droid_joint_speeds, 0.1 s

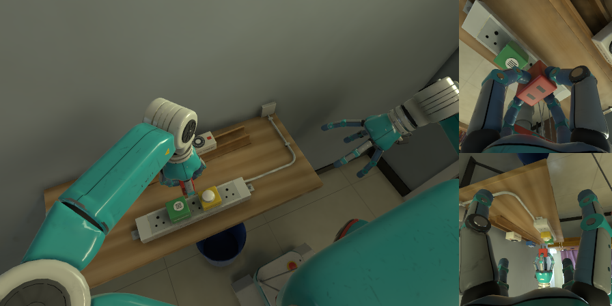R joints 65 50 -23 144 91 -91 -14, 315 -100 987, 22 57 -79, -45 78 43, 126, tips 0 -73 123, 72 0 123, 0 72 123, -72 0 123. L joints 124 77 -105 113 -63 80 51, 420 280 977, 1 1 -100, 100 -4 1, 39, tips 0 25 122, 17 0 119, 0 -27 122, -20 0 121. Torso joints 326. Base. Camera 129 325 1551, 46 -26 -85, -45 -89 2

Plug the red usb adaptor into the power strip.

[0.01, -0.01, -0.01, 0.00, 0.00, 0.00, 0.01, 0.00, 0.000, 0.000, 0.000, 0.000, 0.000, 0.000, 0.000, 0.000, 0.000, 0.000, 0.000, 0.000, 0.05, -0.15, 0.08, 0.19, 0.05, -0.08, 0.34, 0.81, 0.000, 0.000, 0.000, 0.000, 0.000, 0.000, 0.000, 0.000, 0.000, 0.000, 0.000, 0.000, 0.000, 0.000, 0.000, 0.00]
